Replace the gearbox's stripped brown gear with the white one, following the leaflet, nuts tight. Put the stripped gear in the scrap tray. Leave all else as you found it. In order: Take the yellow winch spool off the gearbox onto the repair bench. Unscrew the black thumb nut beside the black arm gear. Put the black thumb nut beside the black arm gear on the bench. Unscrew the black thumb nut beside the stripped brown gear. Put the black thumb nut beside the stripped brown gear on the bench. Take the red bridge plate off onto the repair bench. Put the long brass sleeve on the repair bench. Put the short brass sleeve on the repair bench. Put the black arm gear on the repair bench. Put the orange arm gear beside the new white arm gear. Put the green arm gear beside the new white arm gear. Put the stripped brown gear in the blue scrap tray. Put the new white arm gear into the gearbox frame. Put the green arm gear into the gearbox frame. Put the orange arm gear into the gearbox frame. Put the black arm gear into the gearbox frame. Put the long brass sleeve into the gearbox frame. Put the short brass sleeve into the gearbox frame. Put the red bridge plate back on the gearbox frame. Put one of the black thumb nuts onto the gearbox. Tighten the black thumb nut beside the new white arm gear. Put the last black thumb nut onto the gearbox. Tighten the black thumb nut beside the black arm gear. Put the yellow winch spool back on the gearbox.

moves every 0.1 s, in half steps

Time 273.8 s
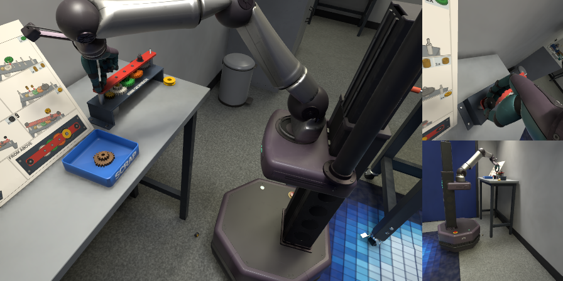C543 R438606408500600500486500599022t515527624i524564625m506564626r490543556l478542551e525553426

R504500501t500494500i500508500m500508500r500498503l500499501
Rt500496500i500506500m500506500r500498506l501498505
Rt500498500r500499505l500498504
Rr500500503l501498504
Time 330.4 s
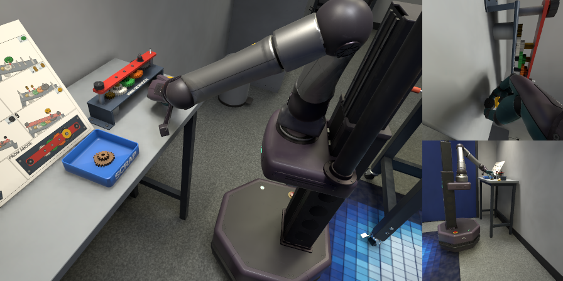C543 R481631433528567568408499538010t515528625i515563626m506543574r490540566l478540559e567542373

Rt501510497i501489496m501500497r500500497l501500497
R504496501t501511497i501491497
R504490501t501511497m500500497r500500497
R504480501493500504500m500500497r500500497l501500498
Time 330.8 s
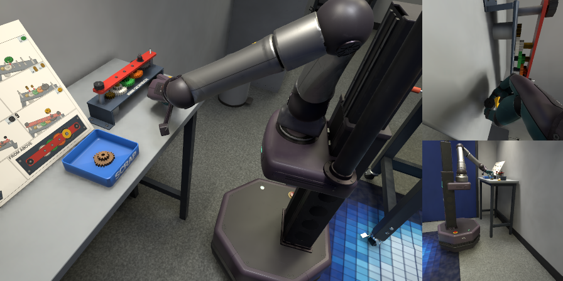C543 R481630433528568568408499538009t515529624i515562625m506543571r490540562l479540556e567542374

R505474503477500509500i502491498m500500497l501501498
R506470507464500516500i502490497m500500497r500500497l500500498
R508472509457500519500m500500497r500501497l500500498
R508476507455500520500
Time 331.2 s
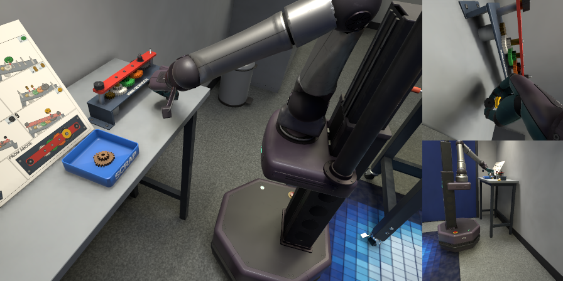C543 R481627433522581554408499538009t515529624i516562625m507544567r490540559l479540554e572535385

R509478506455500520500t501509498i501490497m500500497r500501498l500501498
R512480508455500520500
R514482507453500520500m500500497r500501498l500501498
R514484507453500520500
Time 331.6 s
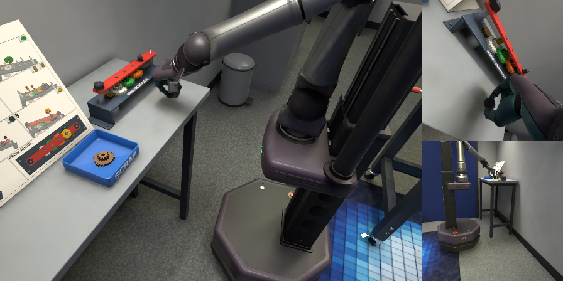C543 R481624433512595530408500539009t515529624i516562625m507544564r490541557l478541552e580528402

R513488505453500518500
R515492505453500518500t501510498m500501499r500502499l500501499
R515494505453500520500
R515494505453500520500
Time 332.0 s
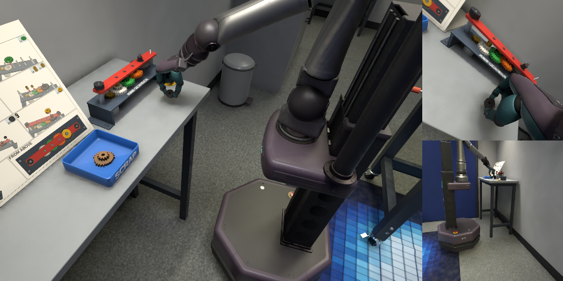C543 R482624434502600503408501538010t515529624i516562625m507544563r490543556l478542551e586526416

R513496505455500520500
R511498506457500519500
R511500506461500518500
R509502506463502518500e464500485
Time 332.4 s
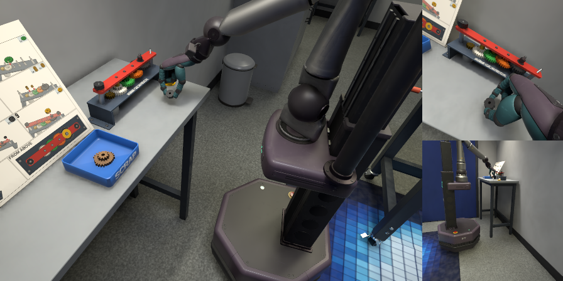C543 R482625434492597479407501538010t515529624i516562625m507545563r490543556l478542550e588526419

R508506507463502518500e452502487
R506510507461502518500
R504512509457502519500
R502512508455502522500
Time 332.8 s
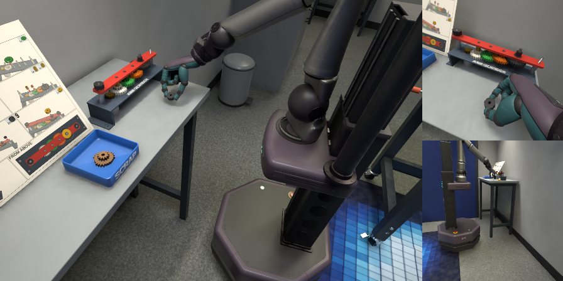C543 R482627434484589458408501538010t515529624i516562625m507545563r490543556l478542550e585526419

R502514510454500522500
R502516510454500522500
R502512510465502518500
R503506505478502513500
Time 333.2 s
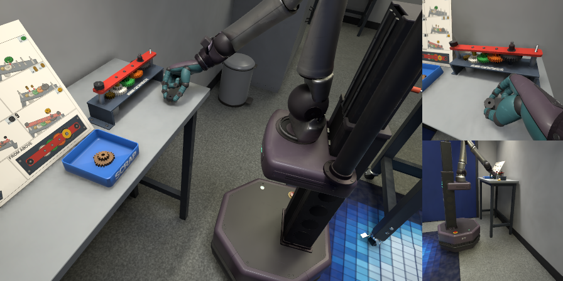C543 R482628435475575439408500539010t515529624i516562625m507545563r490543556l478542550e573527419

hold
hold
hold
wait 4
R500500500
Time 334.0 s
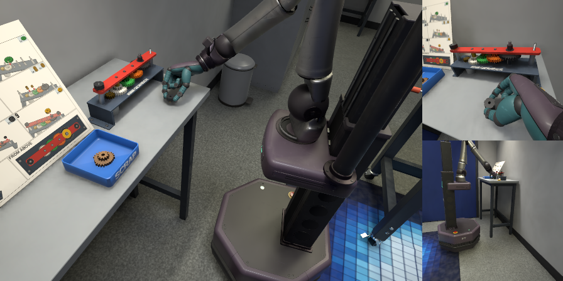C543 R482628435473573437408500539010t515529624i516562625m507545563r490543556l478542550e571528419

hold
hold
hold
R504508501
R504516501
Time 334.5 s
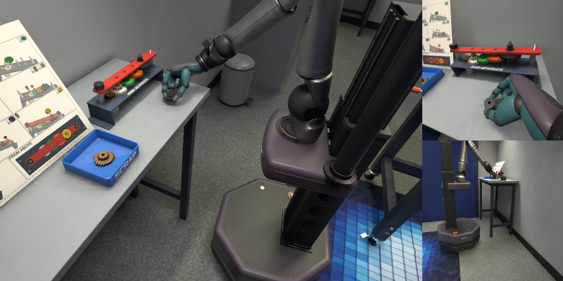C543 R482629435473573437408500539010t515529624i516562625m507545563r490543556l478542550e570528419

R504522501
R502522500
hold
R502508500
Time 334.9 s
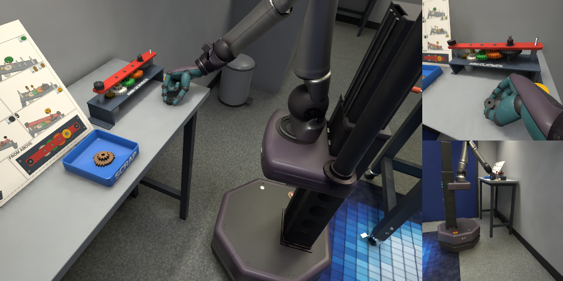C543 R482632435473573437408500539010t516529624i516562625m507545563r490543556l478542550e567529420

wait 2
Rt500507498i501493498
Rt500503499i500498499
Rt500499500i500501500
Rt500497500i500503500
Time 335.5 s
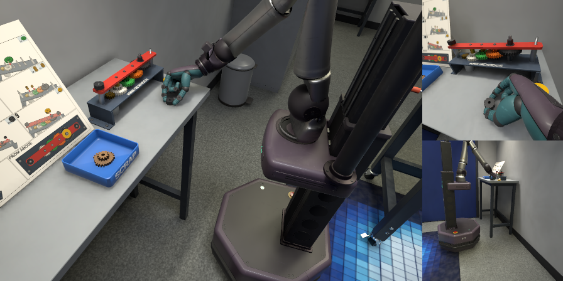C543 R482632435473573437408500539011t516528624i515563625m507545563r490543556l478542550e567529420

Rt500495500i500505500
Rt499490500i500511500m500501504r500498504l501498504
Rt498490500i499512500m500498507l500499503
Rt498491500i499510500m500498508r500498507l501498506
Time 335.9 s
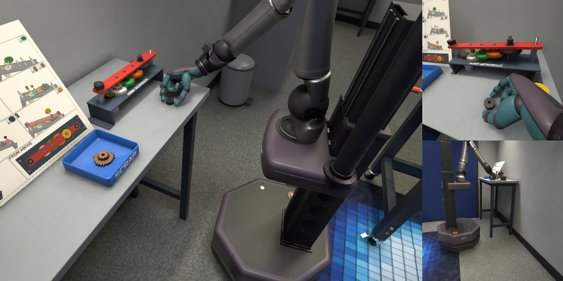C543 R482632435473573437408500539023t516520624i516572625m507544566r490542559l478541553e567529420

Ri499506500m500499507r500500504l500499503
Rt498496500r500500504l500500502
Rt499503500i500499500m499501503r500499504l500499504
Rt500509499i501493499m499500500r500499502l501500502
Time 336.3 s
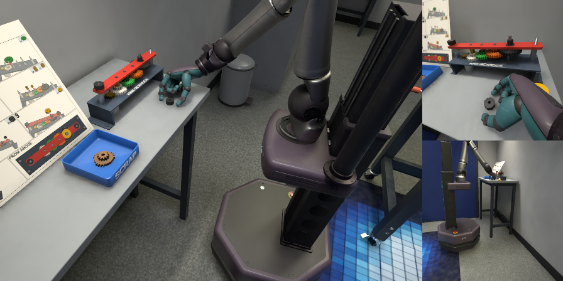C543 R482632435473573437408500539029t516516624i515577625m507543573r490541564l478540557e567529420

R502498502t500514499i501489499m500500497r500500497l501500499
R502478502r500500497
R504456499502500500500i500493499m500500497r500500497
R505448497510498498500t499492501i499506501m500500502r500500502l500499503
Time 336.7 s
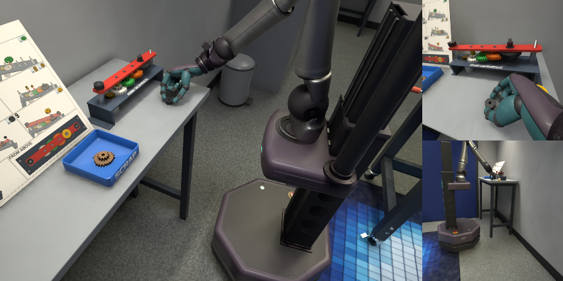C543 R482629435473573437408500539010t516530623i516566624m506543570r490540562l479540556e570528419

R507454494519494494500i499507501m500499503r499501503l500499503
R507466492529492492500
R505474493536490488500m500500502r500500502l500500501
R505480493542488487500t500499500
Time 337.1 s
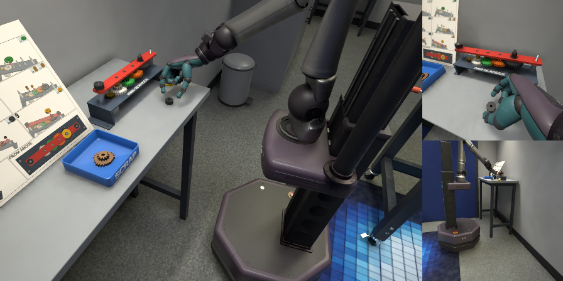C543 R483623434479582447406499535022t515520624i515573625m506542573r490541565l479539559e582526419

R505482493544488487500m500501501
R507484492544488487500
R506484491545488489500
R506484491547486488500
